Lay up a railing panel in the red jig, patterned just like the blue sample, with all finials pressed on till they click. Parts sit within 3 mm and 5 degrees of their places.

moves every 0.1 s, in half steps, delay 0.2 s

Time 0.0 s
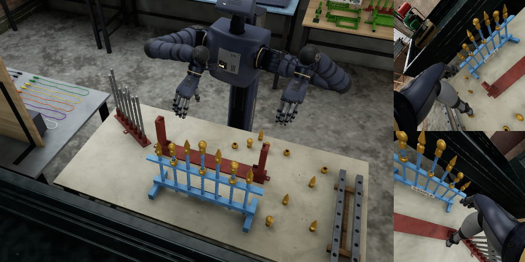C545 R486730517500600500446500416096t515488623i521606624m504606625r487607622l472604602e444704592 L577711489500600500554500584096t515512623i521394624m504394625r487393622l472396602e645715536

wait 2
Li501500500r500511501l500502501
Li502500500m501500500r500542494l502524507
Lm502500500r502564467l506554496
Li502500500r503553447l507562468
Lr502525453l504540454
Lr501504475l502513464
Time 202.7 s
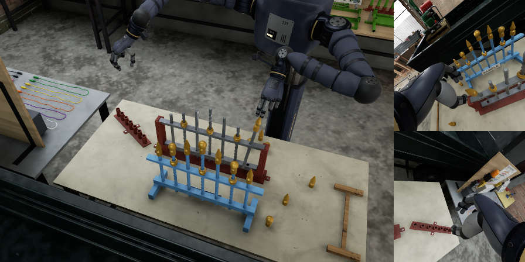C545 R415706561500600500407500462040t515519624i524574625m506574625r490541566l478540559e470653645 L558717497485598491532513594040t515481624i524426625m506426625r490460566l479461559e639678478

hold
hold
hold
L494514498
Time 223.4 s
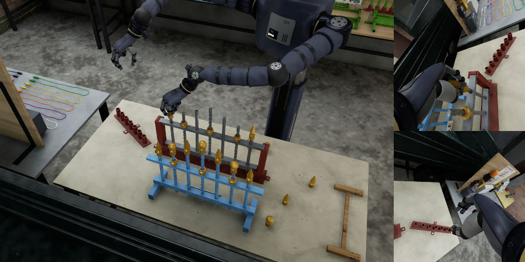C545 R416705561499600500407499462040t515519624i524574625m506574625r490541566l478540559e470653645 L464745528492600495597509521000t512460622i527451622m502438625r490457556l478459551e568687514

Lt507475488i495504498m503518492
L496530490t507480491i496504498m505518493r500501501
L494518490t508480490i496505497m504520492
L494508490t507480491i496505498
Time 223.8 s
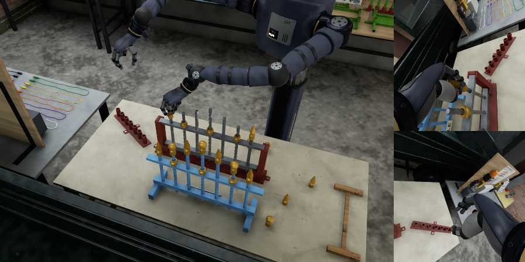C545 R417705562499600500407499462040t515519624i524574625m506574625r490541566l478540559e470654645 L465745528492599494597509521000t510457621i525449622m501435626r490457556l478459551e568687514

L494498492t507483492m504520493r500499499
L496492492t507485494i497503499m504519494
L496490492t507486495i499500500
Lt506487495i499499500m502519494
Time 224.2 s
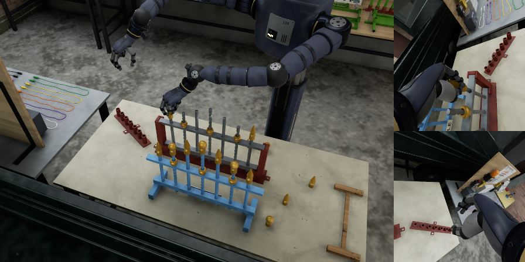C545 R415706561500600500407500462040t515519624i524574625m506574625r490541566l478540559e470654645 L465745529494600494597507521000t510457621i523451622m503433626r490457557l478459551e568687513

Li499498501m502519494
L496492492t503489496l500500499
L496494492i499497501m502518494
L498498494
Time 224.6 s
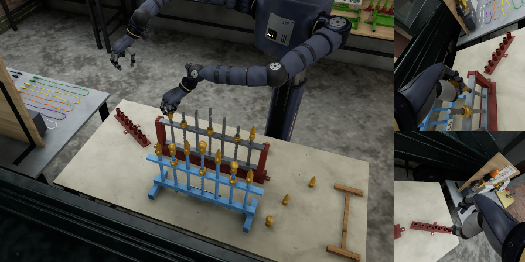C545 R415706561500600500407500462040t515519624i524574625m506574625r490541566l478540559e470653645 L465745528494600494597507521000t513457622i524451622m504433627r490457556l478459551e568687513

L500502496
hold
L500502494
Lt502491496i500496501
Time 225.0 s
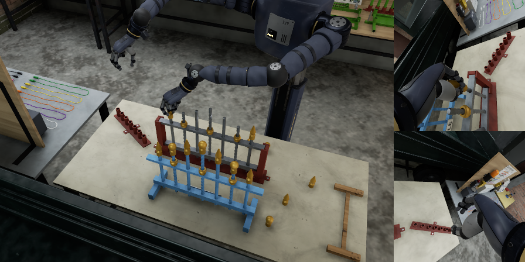C545 R415706561500600500407500462040t515519624i524574625m506574625r490541566l478540559e470653645 L465745529494600494597507521000t513457622i523450622m504433627r490457556l478459551e568687513

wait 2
L502502496t501494498i500494503m502516495l500500501
L504502498t501500500i500492503m502513496r500501501
Lt500502500r500501503l501501503
Lr500502503l501501503
Lr500501503l501501503
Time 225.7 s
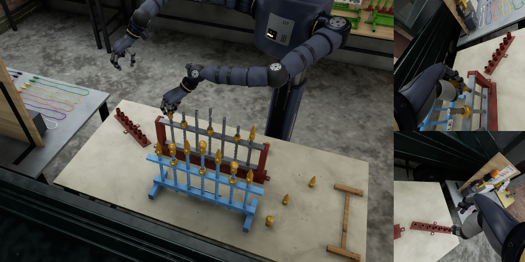C545 R415706561500600500407500462040t515519624i524574625m506574625r490541566l478540559e470653645 L465745528494600494597508521001t512457622i524450623m504433627r490457556l478459551e568687512

Lt503500500i500495501m502513496r500501502
hold
L502502500i500495502r500500501l500500501
L502502502
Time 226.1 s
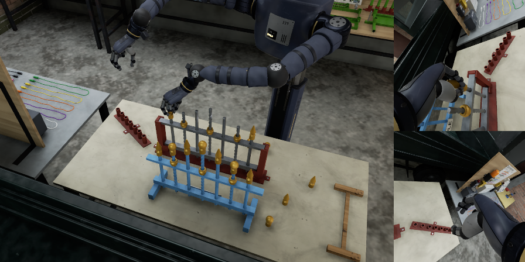C545 R415706561500600500407500462040t515519624i524574625m506574625r490541566l478540559e470653645 L465745528494600494597507521003t514459622i524450622m504432627r490459560l479460555e568687512

Lt501505501i501491502m502508497r500500502l500500502
Lt501514502i500484503m502501498r500502503
Lt501517502i501482503m503498498r500502504
Lt500514501i501480503m503499498r500501503l500500502
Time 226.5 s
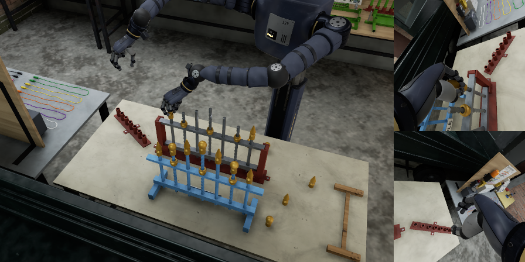C545 R415706561500600500407500462040t515519624i524574625m506574625r490541566l478540559e470653645 L466745528494600494597507522006t515461622i524449622m504431627r490459562l478460556e569687512

Li500478503
Li500477503m504503498r500499501
Li499476504l500500501
Li498474504m504506498
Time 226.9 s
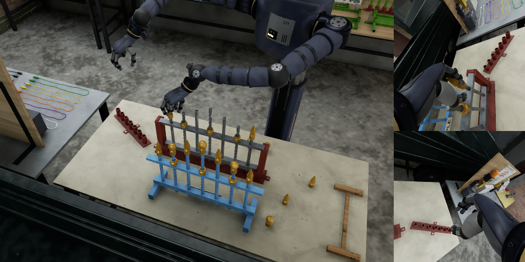C545 R416706561500600500407500462040t515519624i524574625m506574625r490541566l478540559e470653645 L467745529495600495597506522028t515477624i524442622m503425626r490460565l478460558e569687512

Li498472504m505507498
Li499470504m505509498l501501501
Li498468503m505510497
Li498465503m505511496
Lt500502500i497461502m506510496
L488500498i496459501m506511496
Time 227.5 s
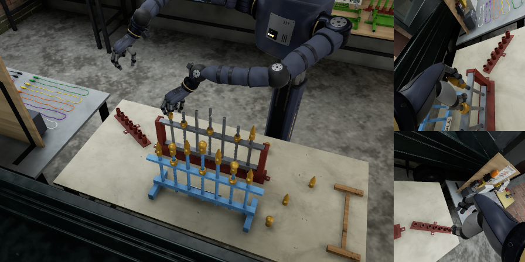C545 R416706561500600500407500462040t515519624i524574625m506574625r490541566l478540559e470653645 L467745529495600495597506522031t515477624i524439622m503423626r490460566l479461560e569687512

L488500500t500504501i496455500m507510496
L486500502i495454499m507512495
L486500504t500504500i494453498m506511495
L484502505i493454498m507512495
L482502507i492455498m507513495
